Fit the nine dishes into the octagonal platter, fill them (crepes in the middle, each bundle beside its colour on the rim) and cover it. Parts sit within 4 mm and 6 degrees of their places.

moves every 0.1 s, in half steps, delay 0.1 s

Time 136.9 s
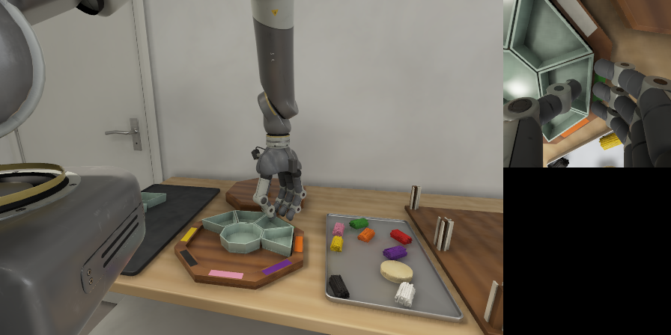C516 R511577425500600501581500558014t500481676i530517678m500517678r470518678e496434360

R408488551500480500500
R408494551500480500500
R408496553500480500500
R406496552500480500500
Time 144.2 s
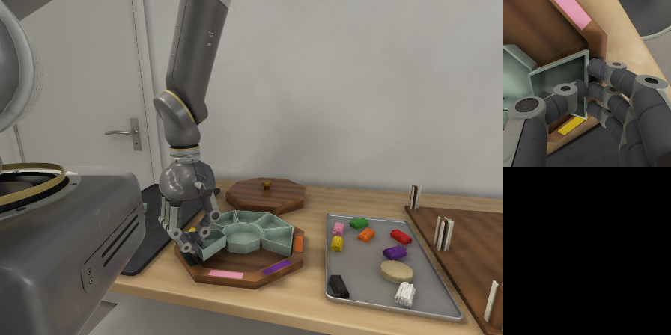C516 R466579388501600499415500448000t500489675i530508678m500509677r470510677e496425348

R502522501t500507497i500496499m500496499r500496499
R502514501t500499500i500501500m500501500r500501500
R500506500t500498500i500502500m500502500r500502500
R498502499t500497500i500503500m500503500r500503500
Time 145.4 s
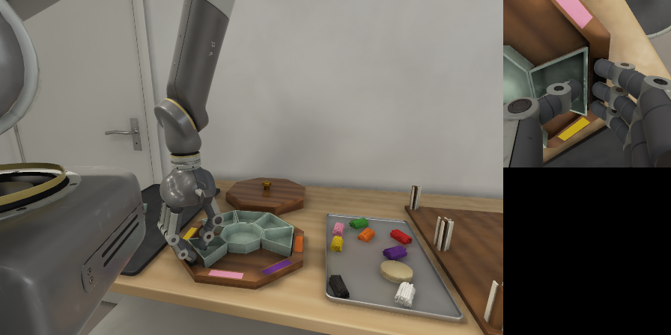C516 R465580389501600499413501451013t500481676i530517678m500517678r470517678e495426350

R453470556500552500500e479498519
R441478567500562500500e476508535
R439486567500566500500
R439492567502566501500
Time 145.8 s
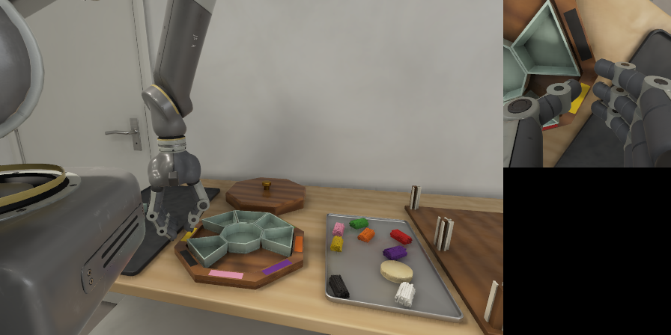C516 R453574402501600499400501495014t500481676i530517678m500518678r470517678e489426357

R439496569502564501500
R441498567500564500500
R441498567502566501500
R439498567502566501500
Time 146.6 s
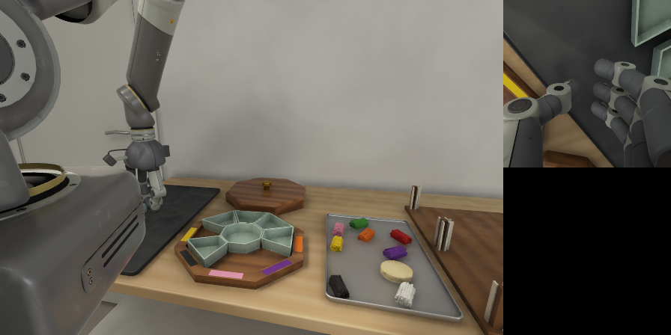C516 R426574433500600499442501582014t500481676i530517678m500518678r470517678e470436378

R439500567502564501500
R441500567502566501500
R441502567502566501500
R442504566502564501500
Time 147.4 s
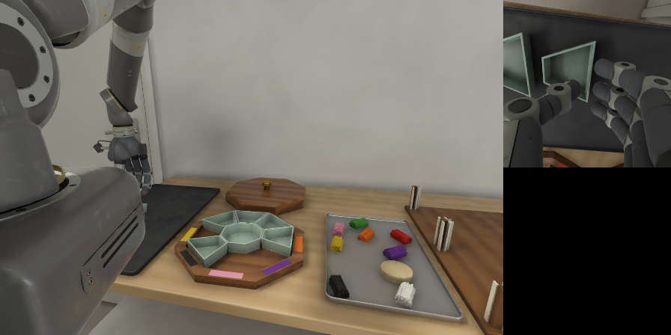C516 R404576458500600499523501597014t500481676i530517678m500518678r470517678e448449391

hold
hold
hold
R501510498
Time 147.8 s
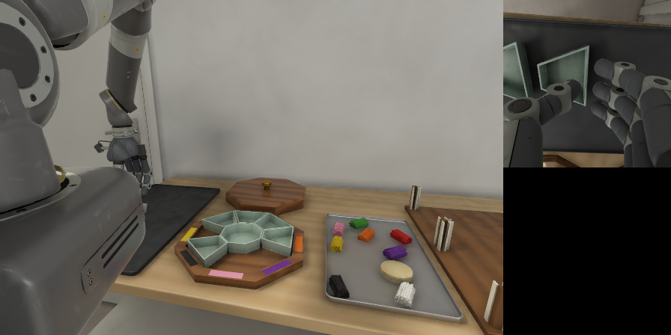C516 R403576458500600500525500597014t500481676i530517678m500518678r470517678e448449391

R501522498
R502532501
R502534501t500504500i500496500m500497500r500497500
R500526500t500505500i500495500m500496500r500496500
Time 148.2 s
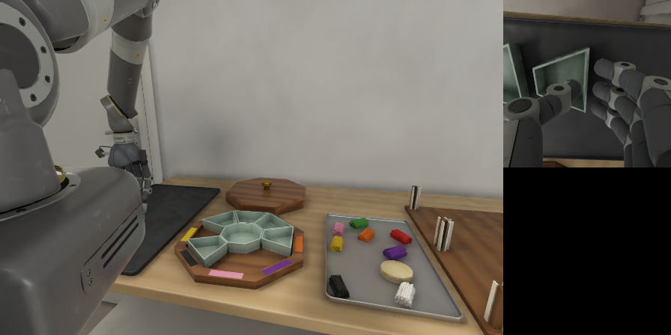C516 R404582458500600500525500597013t500481676i530517678m500517678r470517678e447453393

R500512500m500496500
R501504498t500505500i500495500m500496500r500496500
Rt500505500i500495500m500496500r500496500
Ri500495500m500496500r500496500
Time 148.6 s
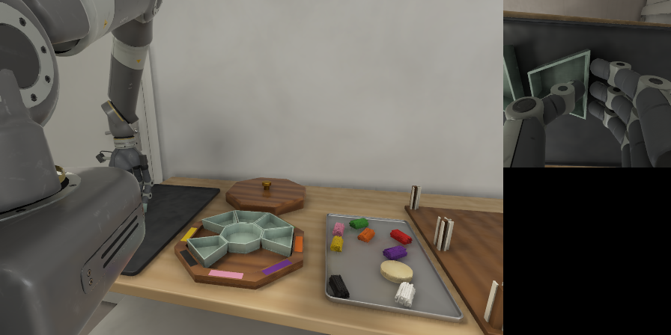C516 R404584458500600500525500597003t500486676i530511678m500513678r470512678e447454393

Rt500499500i500499500m500496500r500496500
Rt500499500m500495500r500501500
Rt500506497i500496498m500498499r500498499
Rt500518492i500491496m500494497r500493497
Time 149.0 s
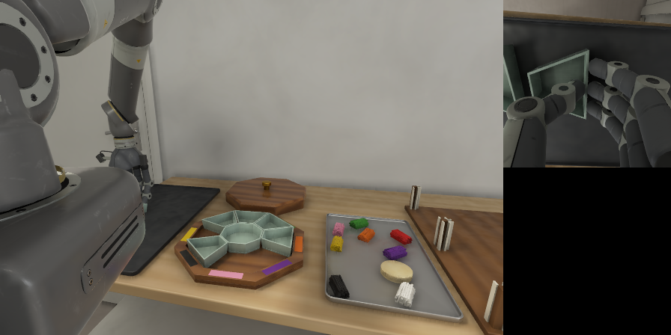C516 R404584458500600500525500597000t500486676i530510678m500509678r470511678e447454393

Rt500527486i500486494m500489495r500487495
R500498500t500527485i500486494m500487494r500486494
R500490500
R501478498500498500500
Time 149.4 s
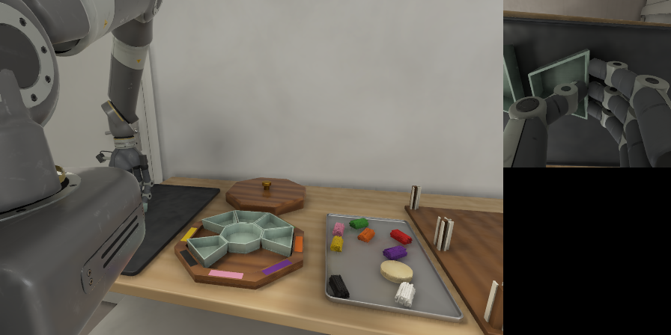C516 R404583458500600500525500597000t500489675i530508678m500509678r470510677e447453393

R513458489500490500500t500525486i500486494r500486494
R529442476500478500500m500487494
R552448458500460500500
R571468442498444499500e568452462
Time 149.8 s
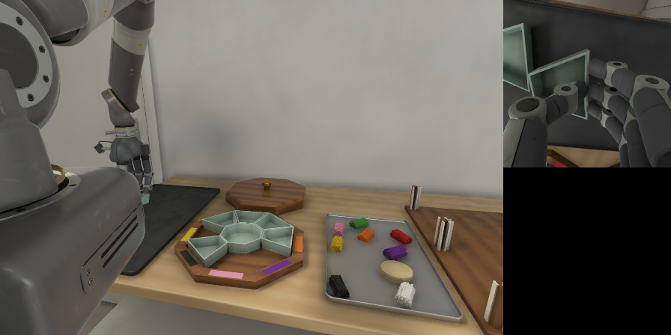C516 R410573453500600501507499600000t500489675i530508678m500509678r470510677e453443387

R579484436498438499500e574462461
R579492436498436499500
R577498433498436499500
R577500433498436499500
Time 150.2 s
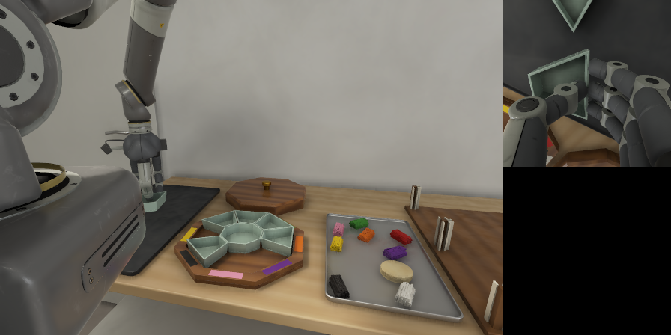C516 R427571438500600500459500591000t500489675i530508678m500509678r470510677e468435378

R581500434498436499500
R581500434498436501500
R579500434498436501500e565486449
R577502433498436499500e559488447
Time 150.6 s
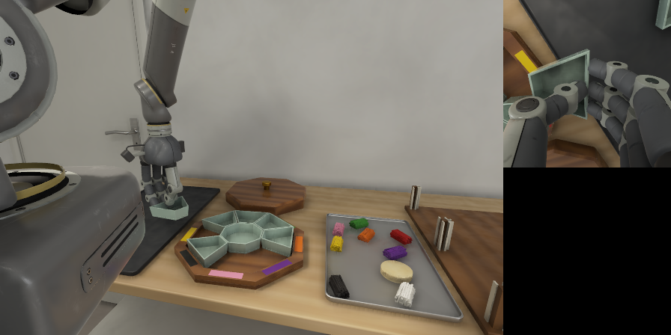C516 R445571424499600500420499560000t500489675i530508678m500509678r470510677e482430366

R574504438498440499500e550488449
R566506445498446499500e543492455
R545506462498462499500e528496470
R526508480500480500500e516500486
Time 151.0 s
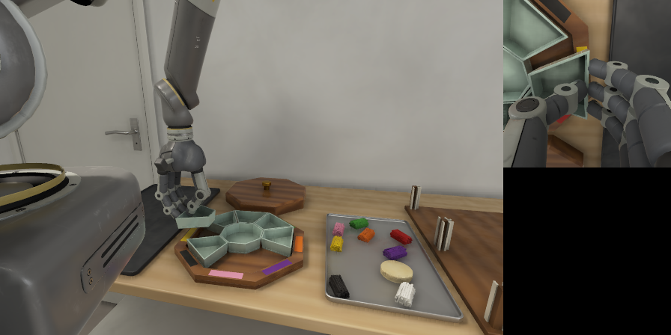C516 R459572412499600499403499525000t500489675i530508678m500509678r470510677e492428357

R510504494501492498500e505502497
R501502498499498498500e499500502
Re497500503
hold
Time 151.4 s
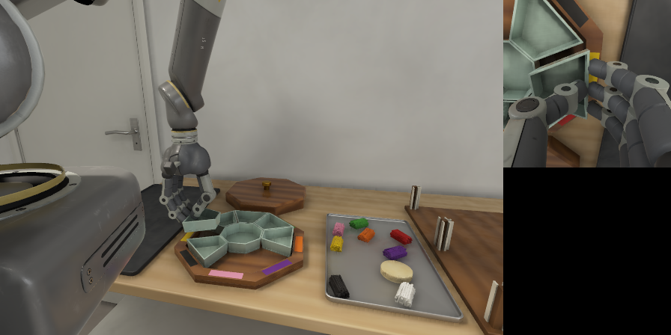C516 R460573411500600499402500521000t500489675i530508678m500509678r470510677e492428356

R500500500
R502506499500502500500
R502516499
R504522499
R506526500
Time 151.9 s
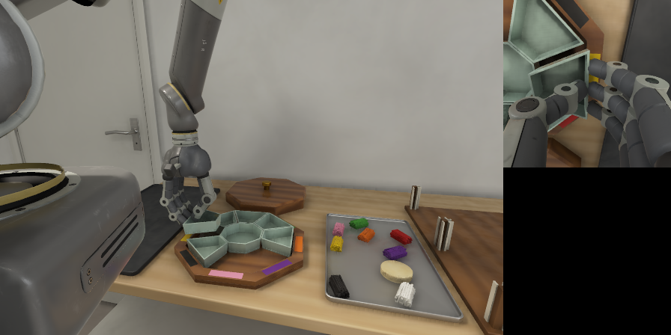C516 R461575411500600499402500522000t500489675i530508678m500509678r470510677e493430358

R507528498500502500500
R504528499t500519490i500489495m500490495r500489495
R502522501500500500500t500507498i500496499m500497499r500496499
R500514500t500499500i500501500m500501500r500501500
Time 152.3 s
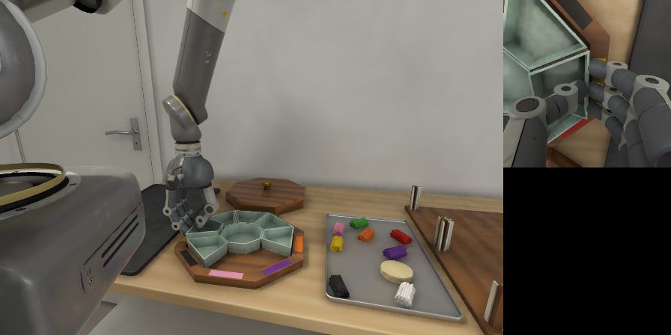C516 R462582411500600499403500523000t500489675i530509678m500509677r470510677e494434361

R501506498t500498500i500502500m500502500r500502500
R501502498t500497500i500503500m500503500r500503500
Rt500496500i500504500m500504500r500504500
Rt500494500i500506500m500505500r500506500
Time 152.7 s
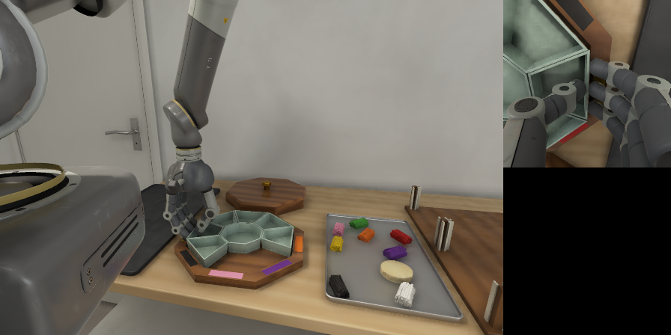C516 R462583411500600499403500523003t500486676i530511678m500512678r470513678e494434362

Rr500504500
Ri500504500m500503500
R500496500
R500482500
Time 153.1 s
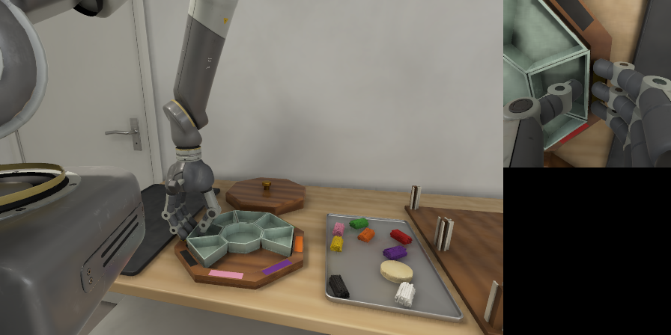C516 R462583411500600499403500523012t500481676i530517678m500517678r470517678e493434362

R493466502500504500500
R465462514500524500500
R433466526500548500500
R412478535500562500500
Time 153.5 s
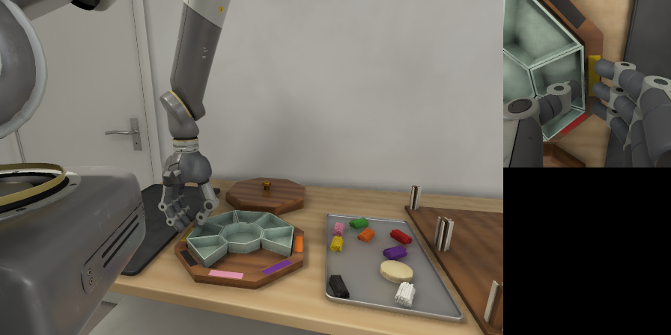C516 R457576412500600499406500535013t500481676i530517678m500517678r470517678e488429361

R404490537500566500500e443502543
R406496536500566500500
R406500536500568500500
R404500537502568501500
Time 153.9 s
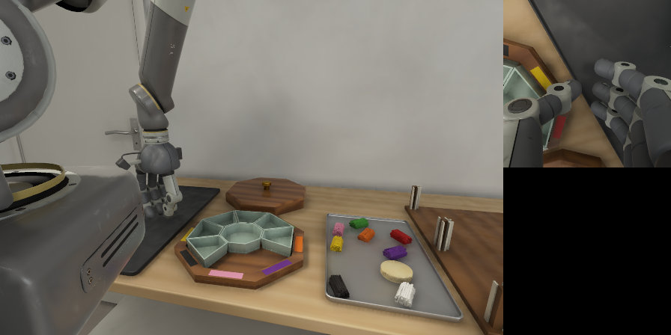C516 R436574421500600499436500576013t500481676i530517678m500517678r470517678e474430371

R404500537502568501500
R406500536500568500500
R406500536500568500500e432518532
R408502536502566501500e434520531
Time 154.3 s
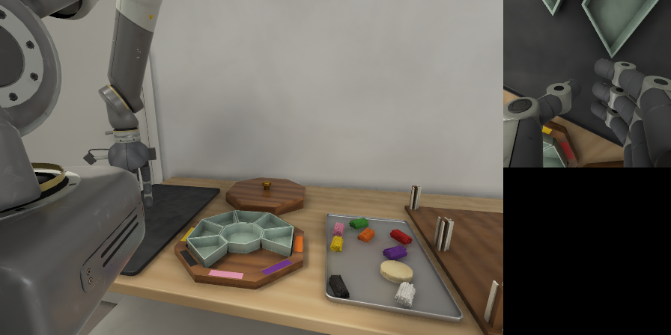C516 R415574429500600499483501599013t500481676i530517678m500517678r470517678e457433379

R415506534502562501500e433520526
R438508525502544501500e449518520
R464508513502524501500
R486504505502512501500
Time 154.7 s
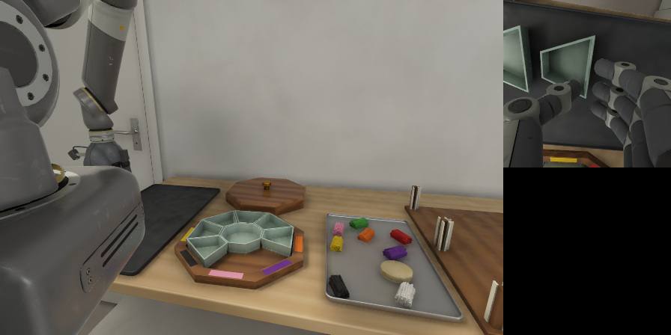C516 R398575435500600500522500598013t500481676i530517678m500517678r470517678e446437384

hold
hold
hold
R502510501
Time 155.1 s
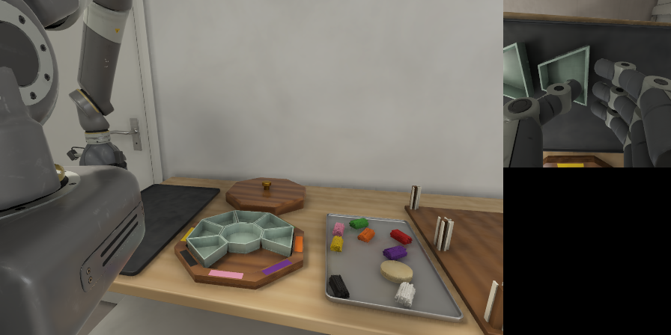C516 R397576435500600500526500597013t500481676i530517678m500517678r470517678e446437384

R502522501500498500500
R499532502
R499532502t500504500i500496500m500496500r500496500
R502524501t500505500i500495500m500495500
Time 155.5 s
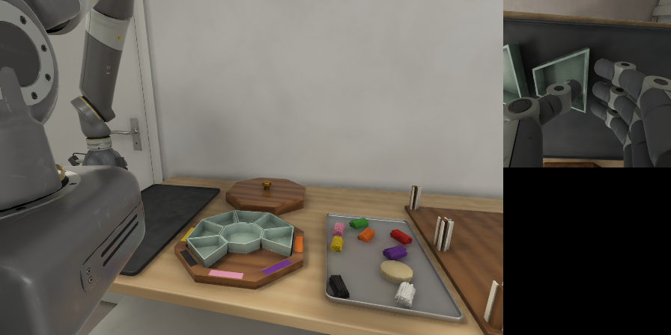C516 R397582436500600500525500597012t500481676i530517678m500517678r470517678e444441386

R501514498i500495500r500496500
Rt500505500i500495500m500495500r500495500
Rt500505500i500495500m500495500
Ri500495500m500495500r500495500
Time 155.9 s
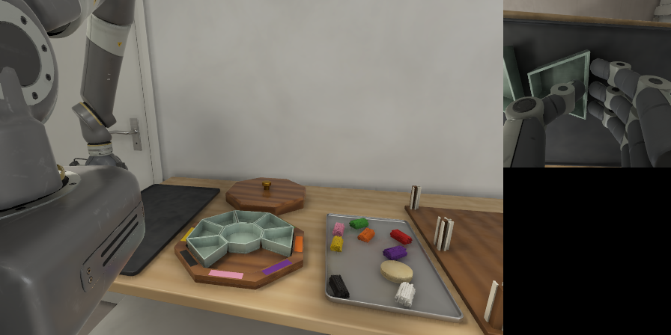C516 R397584435500600500525500597001t500486676i530511678m500511678r470511678e444442387

Rt500499500i500495500m500499500r500495500
Rt500509496i500495498m500495498r500496498
Rt500520490i500491495m500490495r500491495
Rt500529484i500487493m500486493r500488493
Rt500527485
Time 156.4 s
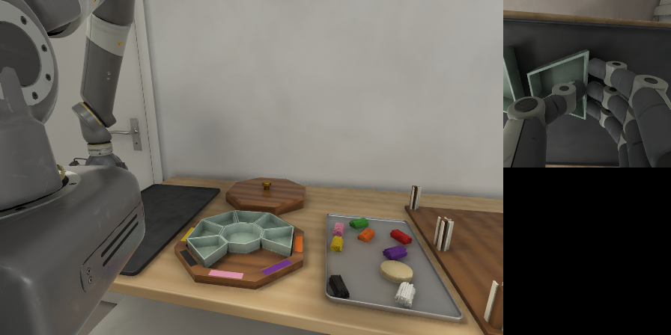C516 R397584435500600500525500597000t500488675i530508678m500509678r470509677e444442387

R500498500i500486494m500486494r500487495
R500490500
R504478499500502500500
R521460491500512500500
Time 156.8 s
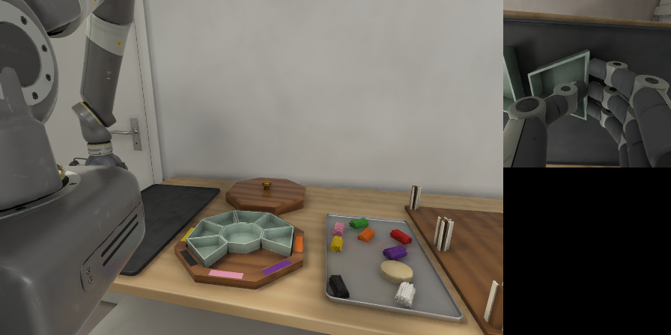C516 R398582435500600500525500597000t500489675i530508678m500509678r470509678e444440386

R540446479499524502500
R567454466499538502500
R586470454498550499500e539450452
R593484452498556499500e539458454
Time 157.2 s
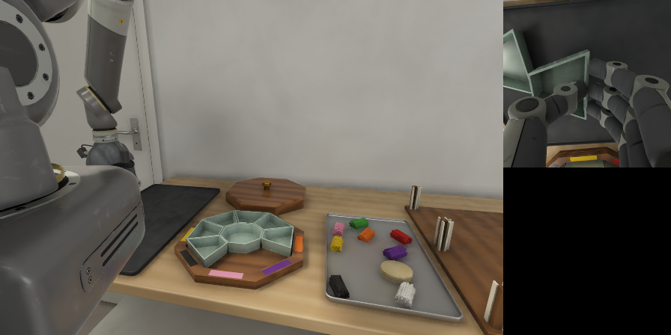C516 R409573430500600501546499589000t500489675i530508678m500509678r470509678e451429376

R593490452498556499500e534462455
R595494450498556499500
R595496450500558500500
R595498450500558500500
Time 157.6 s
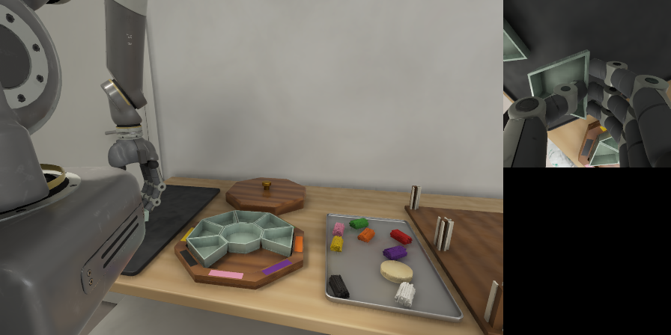C516 R430571419500600501580500560000t500489675i530508678m500509678r470509678e458421366

R595498450498556499500
R595498450498556499500
R595500450498554499500
R595500450498556499500e531486469
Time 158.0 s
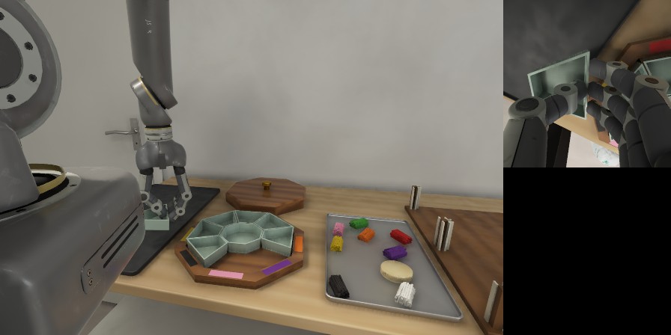C516 R451571408500600500598500520000t500489675i530508678m500509678r470509678e464416358

R595500452501556498500e531488469
R595500452501556498500r500486494
R594500450500556500500
R594500450498556499500
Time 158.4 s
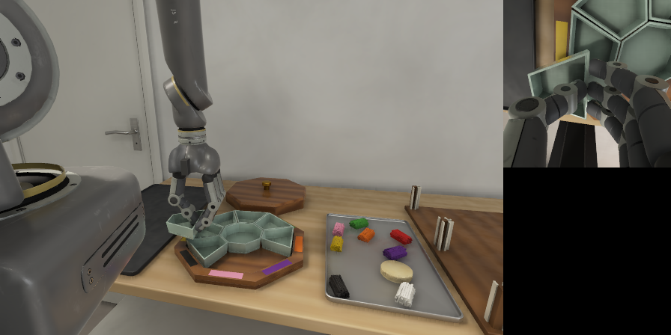C516 R473571397500600501597500477000t500489675i530508678m500509678r470509678e471413351

R595500450498556499500
R595500450501556498500
R593502452501554498500
R589504453498552499500
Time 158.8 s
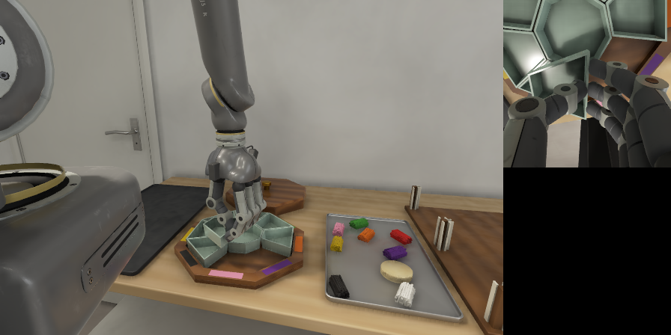C516 R494571386500600501578500438000t500489675i530508678m500509678r470509678e478413345

R581506459498548499500
R557506471501534498500e528506487
R529506483501518498500e519504490
R512502495e504502499
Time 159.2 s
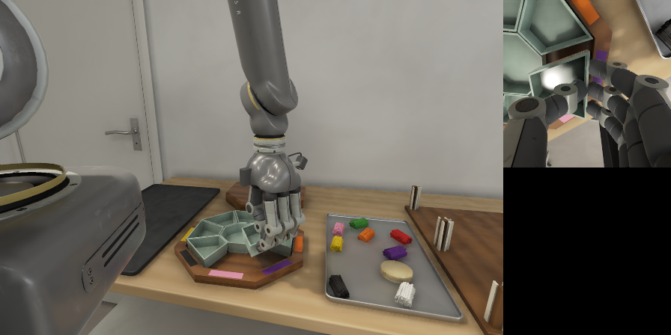C516 R509572378500600500555500417000t500489675i530508678m500509678r470509678e484415343

R502500501e498500501
R500500500500500500500e498500501
hold
hold
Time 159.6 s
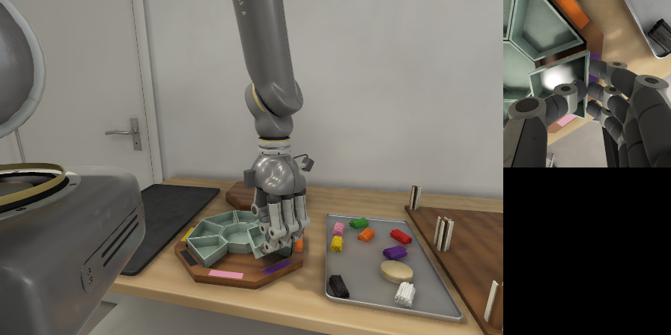C516 R510573378500600500554500416000t500489675i530508678m500509678r470509678e484415343

R499506502
R499516502
R497524503
R496526507
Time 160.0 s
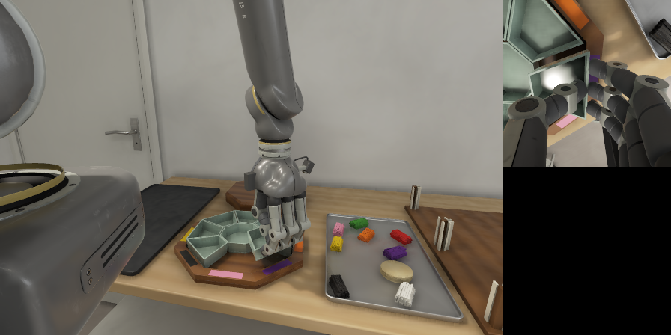C516 R510575378500600500554500416000t500489675i530508678m500509678r470509678e485417345

R496528507
R497528503t500520490i500490495m500490495r500489495
R498522499t500507498i500496499m500496499r500496499
R500514500t500499500i500501500m500501500r500501500
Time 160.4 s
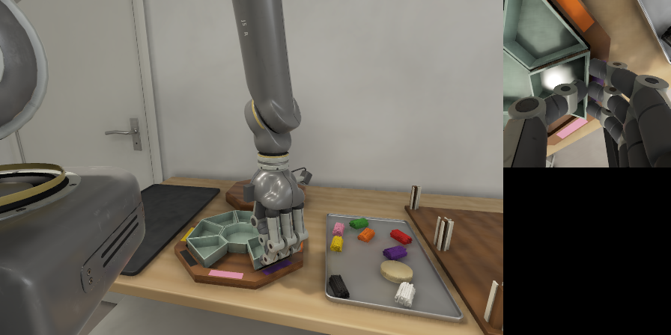C516 R509582379500600500554500416000t500489675i530509678m500509678r470509678e488421350

Rt500498500i500502500m500502500r500502500
Rt500497499i500503499m500503499r500503499
Rt500496500i500504500m500504500r500504500
Rt500494500i500507500m500506500r500506500
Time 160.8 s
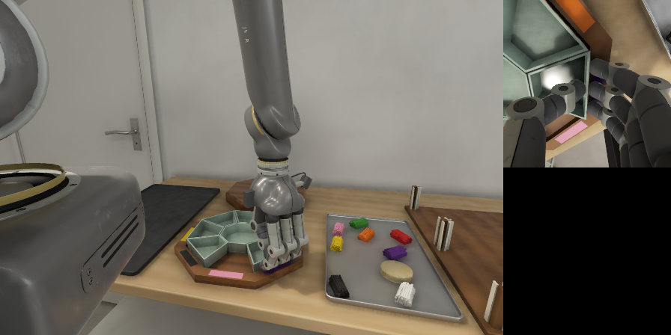C516 R509583379500600500554500416004t500485675i530512678m500512677r470512677e488421350

hold
Rt500497500i500504500
R500498500
R500482500
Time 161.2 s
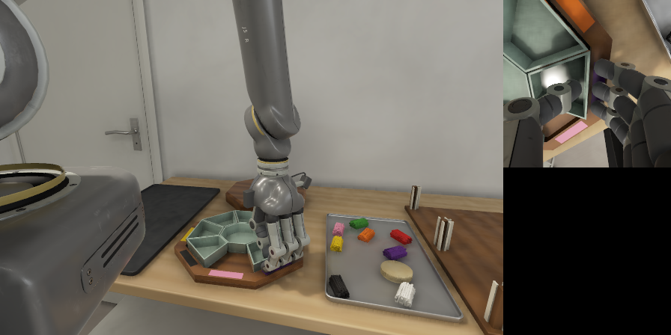C516 R509583379500600500554500416013t500481676i530517678m500517678r470517678e488421350

R493464502500496500500
R458462510500478500500
R422470521500456500500
R404482529500444500500
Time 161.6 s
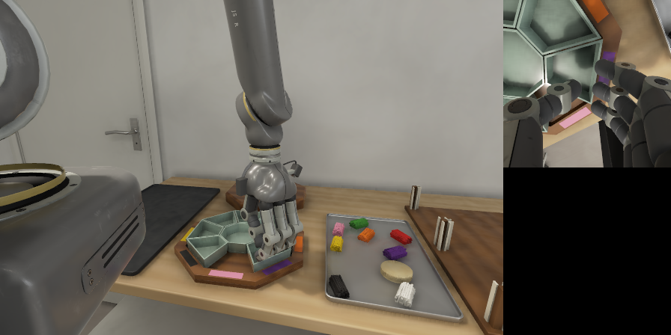C516 R500575381501600501568500427013t500481676i530518678m500517678r470517678e481415347

R397490531500442500500e460488510
R395496529500442500500
R397496529499442502500
R395498531499440502500
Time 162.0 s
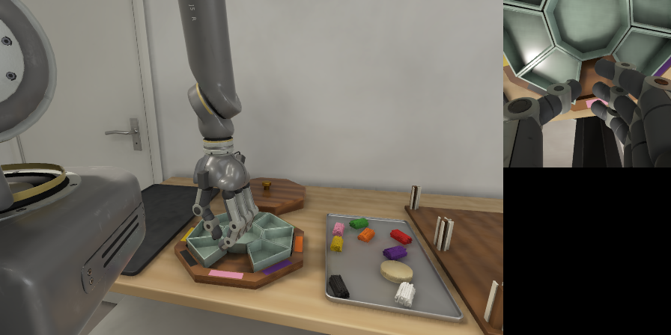C516 R477574388501600501593500464013t500481676i530518678m500517678r470517678e471413351

R397500531499440502500
R397500529500442500500
R395500529500442500500
R395500529499442502500e471508525
